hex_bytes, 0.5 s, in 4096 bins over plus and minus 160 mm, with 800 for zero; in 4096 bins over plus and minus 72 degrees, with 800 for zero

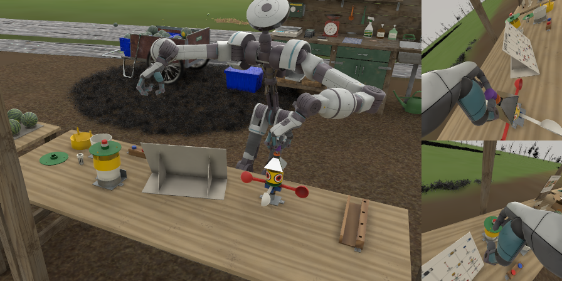R -286 632 1753, 12 93 -35, -95 0 -32, 20, tips 24 30 133, 25 87 135, 8 54 93. L 321 800 1505, -1 100 1, 94 1 35, 13, tips 24 -35 133, 26 -80 135, 9 -56 78. Base. Camera 1085, 1 45 89, 100 -1 0

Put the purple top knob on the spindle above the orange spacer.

800800800800800800D3D800800800800800800800800800800800876800800800FFF800800800800800800800800800800800800
